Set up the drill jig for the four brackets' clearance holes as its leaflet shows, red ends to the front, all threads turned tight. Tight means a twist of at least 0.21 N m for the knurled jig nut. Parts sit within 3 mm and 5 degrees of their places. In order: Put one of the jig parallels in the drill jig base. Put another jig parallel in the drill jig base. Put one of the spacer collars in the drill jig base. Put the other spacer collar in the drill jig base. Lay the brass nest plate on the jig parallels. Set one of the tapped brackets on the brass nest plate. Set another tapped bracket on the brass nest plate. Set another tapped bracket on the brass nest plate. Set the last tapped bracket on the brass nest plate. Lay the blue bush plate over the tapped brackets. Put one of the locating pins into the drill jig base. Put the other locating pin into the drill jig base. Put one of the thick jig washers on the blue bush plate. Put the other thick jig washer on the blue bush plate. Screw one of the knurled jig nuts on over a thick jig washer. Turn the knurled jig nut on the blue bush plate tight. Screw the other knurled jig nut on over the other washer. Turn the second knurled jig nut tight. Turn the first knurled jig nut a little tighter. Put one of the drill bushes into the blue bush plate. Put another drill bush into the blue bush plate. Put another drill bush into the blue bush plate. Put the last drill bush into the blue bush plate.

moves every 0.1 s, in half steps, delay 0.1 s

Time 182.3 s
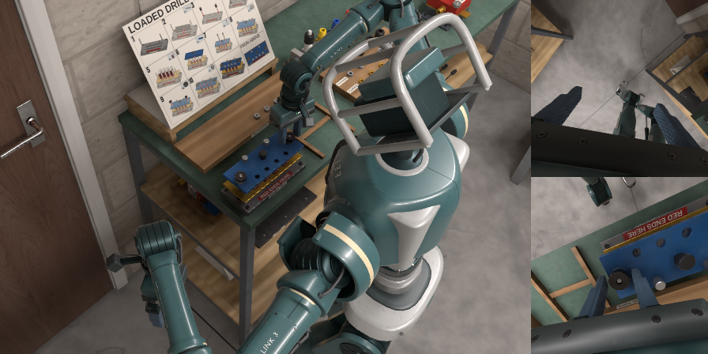C552 R528796510500600498420499440037e586713550 L462777386500600500519500598110e491736318

R500502500500444500500
R498502502500410500500
R500502502500398500500e498502500
R500502500500396502500
R500500500500396502500
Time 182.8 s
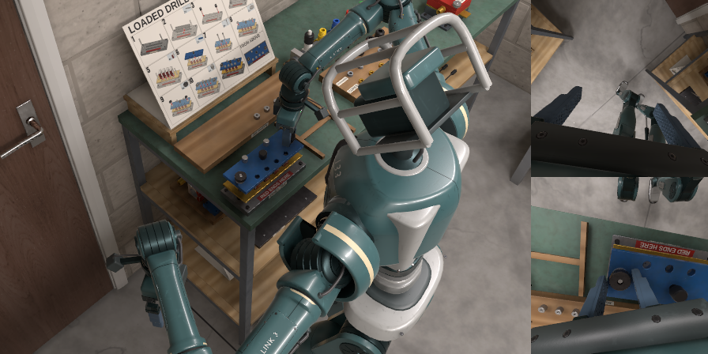C552 R528796510500600498475498403037e585714551 L462777386500600500519500598110e491736318

R500500500500398502500e500502500
R500500500500396500500
R500500500500396500500
R500500500500398502500
R500500500500396502500e502500500
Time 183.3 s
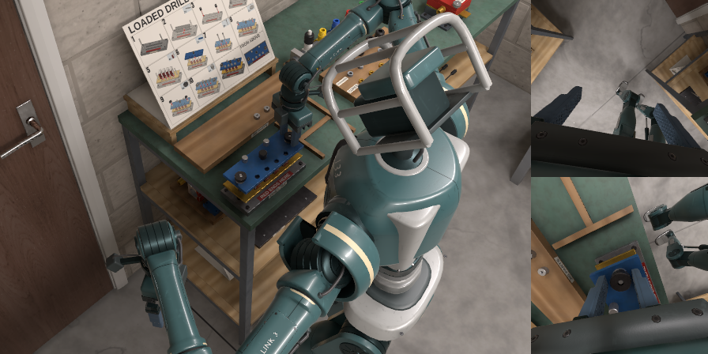C552 R528796510500600498566499425037e586715551 L462777385500600500519500598110e491736318

R500500500500398500500
R500500500500398500500
R500500500500396502500e502502500
R500500500500396502500
R500500500500398500500
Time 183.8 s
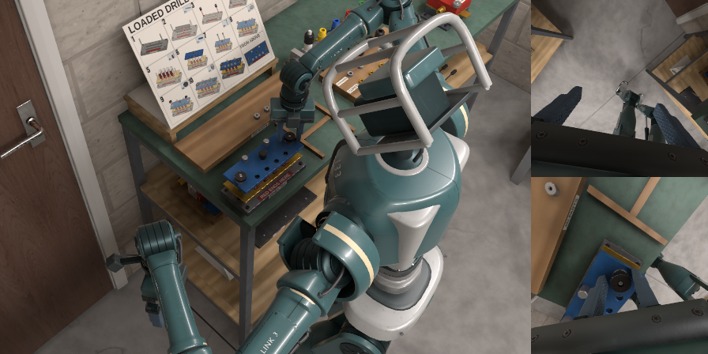C552 R528796510499600498599501514037e586716551 L462777386500600500519500598110e491736318

R500500500500398500500e498504500
R500500500500398502500
R500500500500396502500
R500500500500396500500e498498500
R500500500502398500500
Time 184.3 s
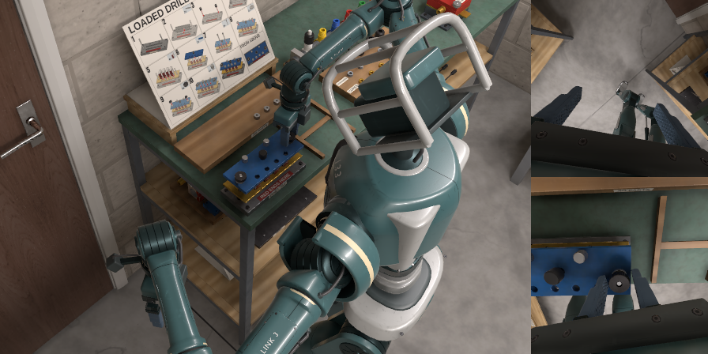C552 R528796510500600498545502590037e587717552 L462777386500600500519500598110e491736318

R500500500502396502500
R500500500500414500500
R500500500500454500500
R500500500500486500500
hold
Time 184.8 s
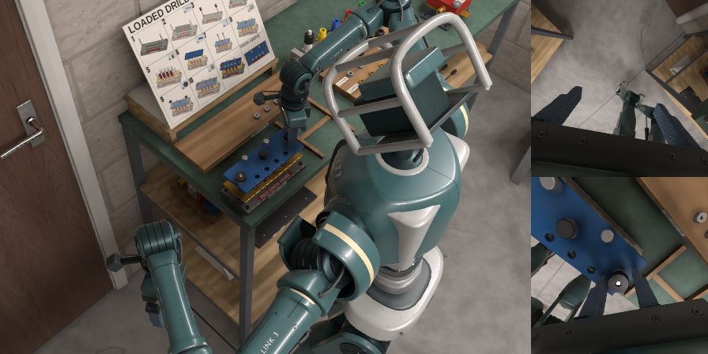C552 R528796510500600498477502597037e586718552 L462777386500600500519500598110e491736318

R500500500500500500487
hold
hold
R500500504500502500500
R500500504500518500500e500492498
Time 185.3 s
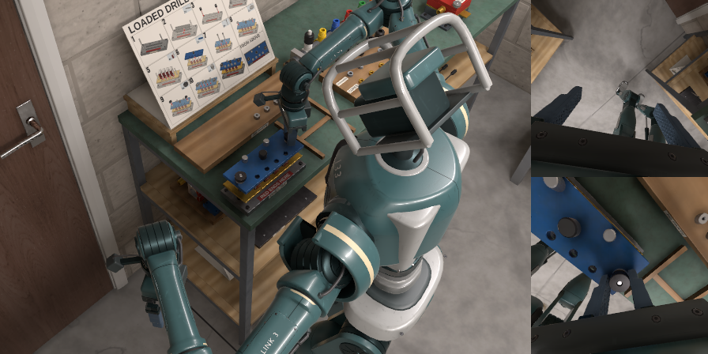C552 R528796510500600498476502597028e586718552 L462777385500600500519500598110e491736318

R500500504500560500500
R500500504500596498500
R500500502500610498500e500494500
R500500502500612498500
R500500502500614498500
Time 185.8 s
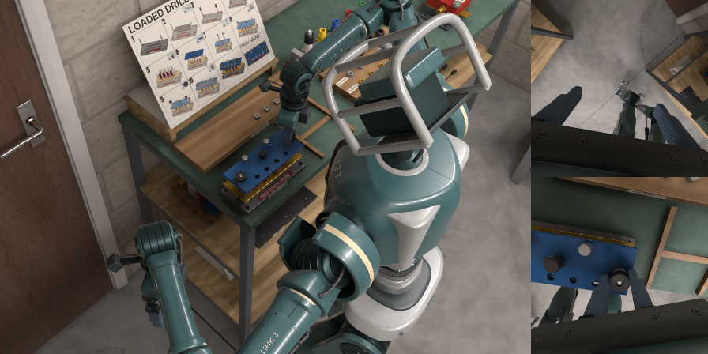C552 R528796510500600498545502589028e586717552 L462777385500600500519500598110e491736318

R500500502500612498500e496496498
R500500502502610498500
R498500502502610498500
R498500502500608500500e498494498
R498500502500610500500
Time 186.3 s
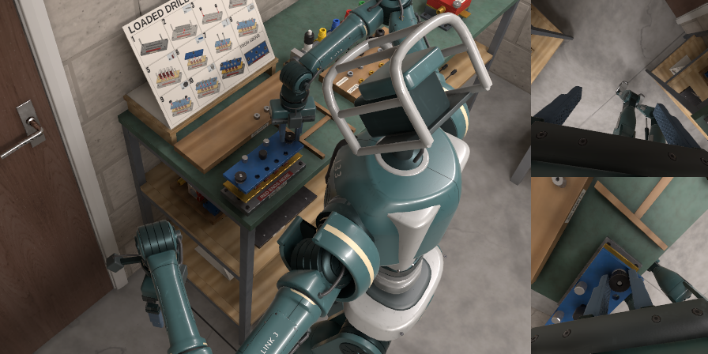C552 R528796510500600498600500505028e586716551 L462777385500600500519500598110e491736318

R498500502500610500500
R498500502500610500500e498496498
R498500502500610498500
R496500502500610498500
R496500502500610500500e496494498
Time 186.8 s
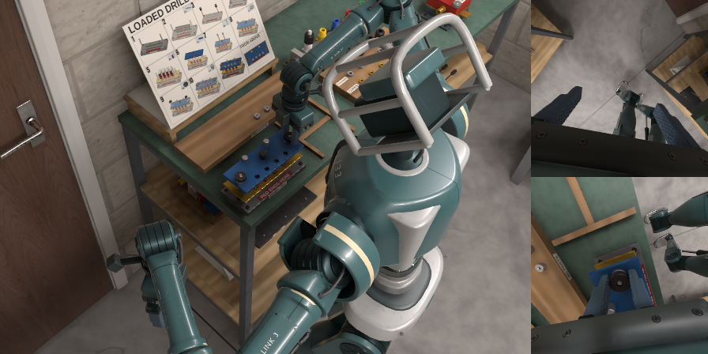C552 R528796510500600498555498417028e586715551 L462777385500600500519500598110e491736318

R496500502500612500500
R496500502500610500500
R496500504500610500500e498494498
R496500504500610500500
R496500504502610500500
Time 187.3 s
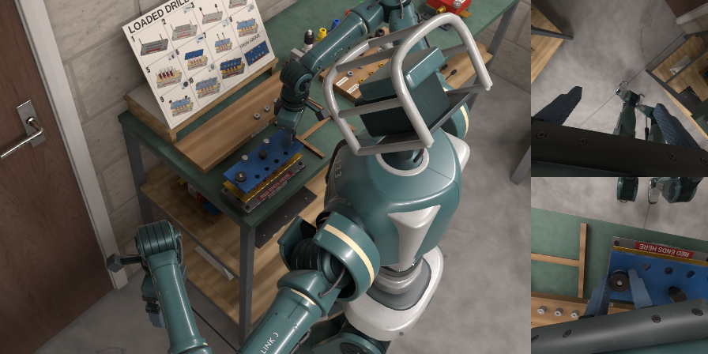C552 R528796510500600498456498410028e586714551 L462777385500600500519500598110e491736318

R496500504502612500500
R496500504500610498500e496492498
R498500504500610498500
R498500504502610498500
R498500504502610498500e496492498
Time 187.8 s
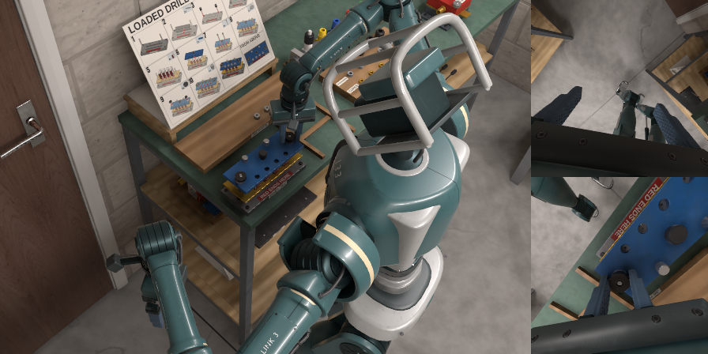C552 R528796509500600497400500493028e585713551 L462777385500600500519500598110e491736318

R498500504502594498510
R498500504500552500509
hold
hold
R500500500500482498500
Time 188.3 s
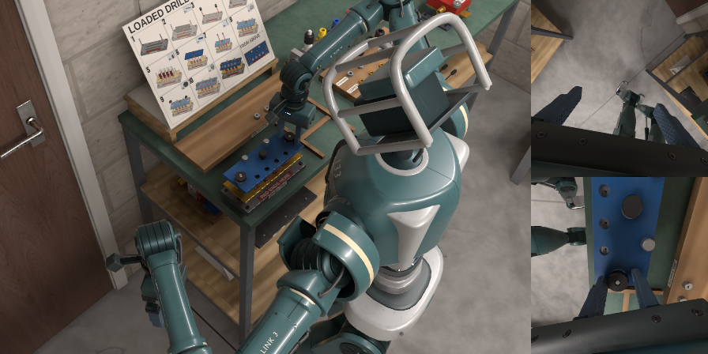C552 R528796510499600498411500545037e585712550 L462777386500600500519500598110e491736318

R500500500502440500500
R500500500500404502500e502500500
R502500500500392500500
R500500500500390500500
R500502500500390502500e500504500
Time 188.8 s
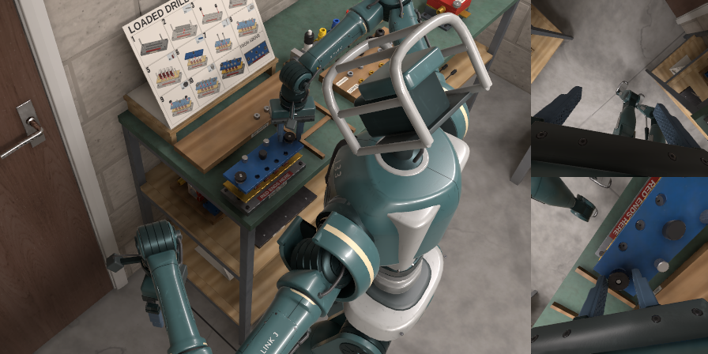C552 R528796510500600498403500475037e585713550 L462777385500600500519500598110e491736318

R500500500500390502500
R500498500500388502500
R500500500500390502500
R500502500500392500500e498500500
R500500500500390500500
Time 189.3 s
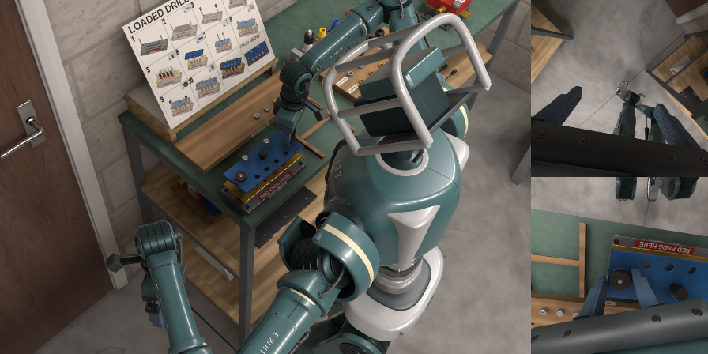C552 R528797510500600498472498404037e586715551 L462777386500600500519500598110e491736318

R498498500500390502500
R500500500500390502500e504502502
R500502500500390502500
R500500500500390502500
R500500500500390500500e498502500
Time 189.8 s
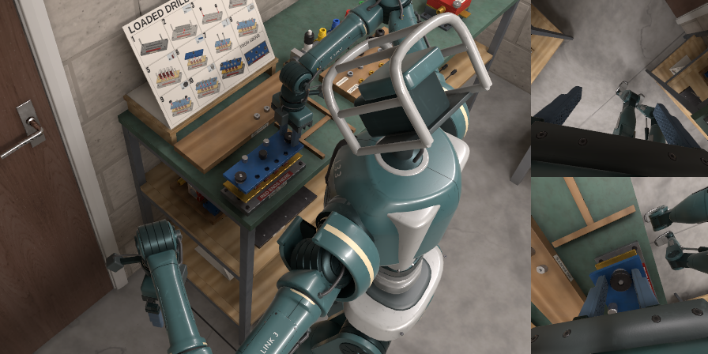C552 R527797510500600498569499427037e586715551 L462777386500600500519500598110e491736318

R500500500500390500500
R500500500500390502500
R502500500500390502500e504498500
R500500500500390500500
R500500500500392500500
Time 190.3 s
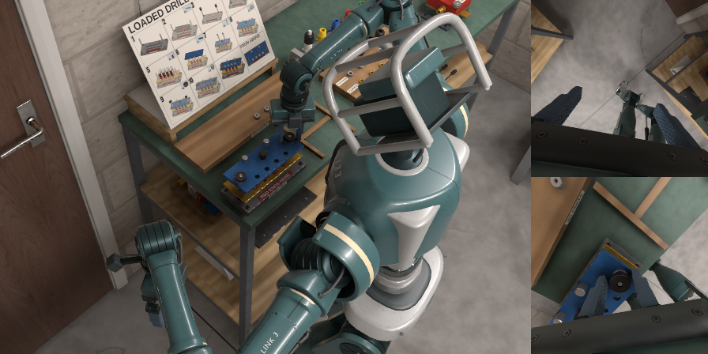C552 R528797510500600498597501523037e586716551 L462777386500600500519500598110e491736318

R500500500500390502500
R500500500500390502500e500500500
R500500500500390500500
R500500500500390500500
R500500500500390502500e502502500
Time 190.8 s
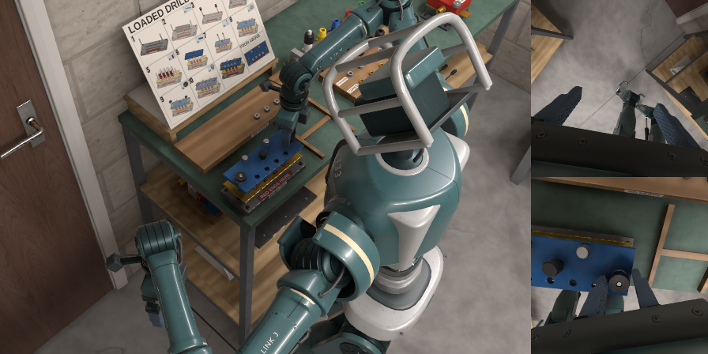C552 R528797510500600498530502596037e586717552 L462777385500600500519500598110e491736318

R500500500500408502500
R500500500500450500500
hold
hold
R500500500500500500487
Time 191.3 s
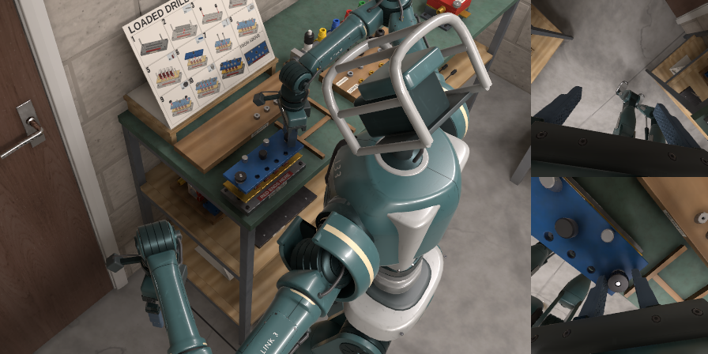C552 R528797510500600498477502597037e586717552 L462777386500600500519500598110e491736318

hold
hold
hold
R498500504502504500500
R498500504502538500500
R498500504500582500500
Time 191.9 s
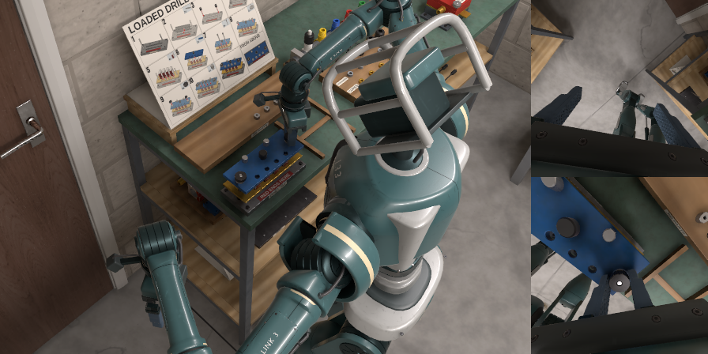C552 R528797510500600498477502597028e586717552 L462777385500600500519500598110e491736318

R498500504500606500500e500494498
R498500504502612500500
R498500502502612500500
R498500502500612500500e500496500
R498500502500612500500
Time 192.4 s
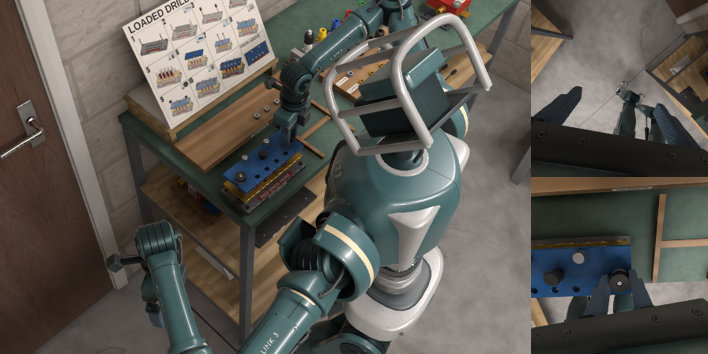C552 R528797510500600498563501578028e586717552 L462777385500600500519500598110e491736318

R498500502500610500500
R498500502500612500500e498498498
R498500502500612498500
R498500502500612498500e496494498
R498500502500612500500
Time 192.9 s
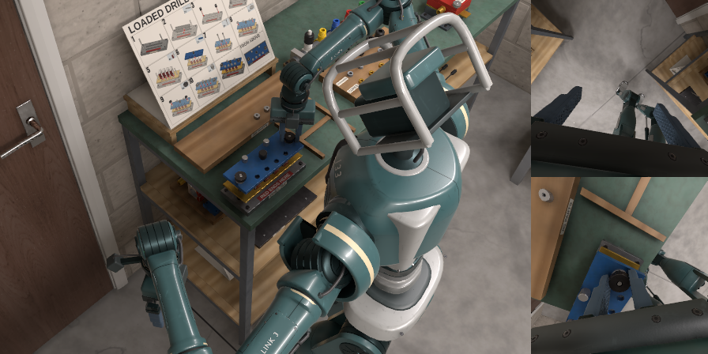C552 R528797510500600498599500485028e586716551 L462777385500600500519500598110e491736318

R498500502500612500500
R498500502500612500500e498494498
R496500502500612498500
R496500502500610498500
R496500502500610500500e496496498
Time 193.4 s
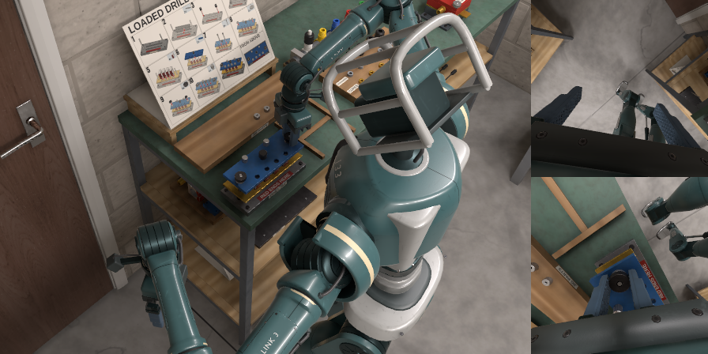C552 R528797510500600498537498407028e586715551 L462777385500600500519500598110e491736318

R496500504500612500500
R496500504500612500500
R496500504500612500500e498494498
R496500504502610500500
R496500504502612500500
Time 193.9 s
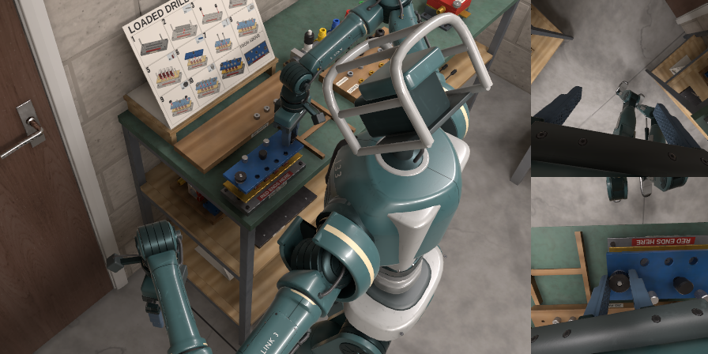C552 R528797510500600498439498421028e585714551 L462777385500600500519500598110e491736318

R498500504500612500500e500496498
R498500504500612498500
R498500504500612498500
R498500504502608498510e496492498
R498500504502574500509
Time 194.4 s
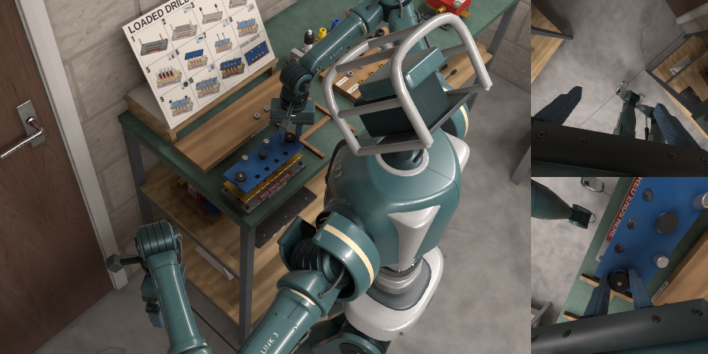C552 R528797510500600497401500513028e585713551 L462777385500600500519500598110e491736318

R498500502500530500500
hold
R502500500500498500500
R502500500500464500500
R500500500500418500500
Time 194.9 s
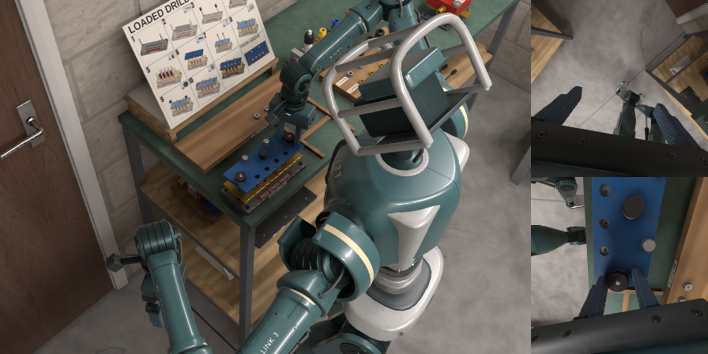C552 R528797510499600498410500544037e585712550 L462777386500600500519500598110e491736318

R500500500500396500500e498502500
R500500500500390500500
R498500500500388502500
R500500500500390502500e500502500
R500500500500392502500
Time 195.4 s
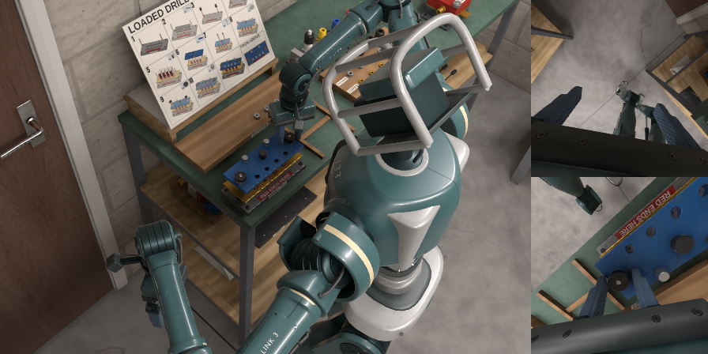C552 R528797510500600498411499455037e585714551 L462777385500600500519500598110e491736318

R500500500500390500500
R500500500500390500500e502502502
R500500500500390502500
R500500500500390502500
R500500500500390502500e500502500
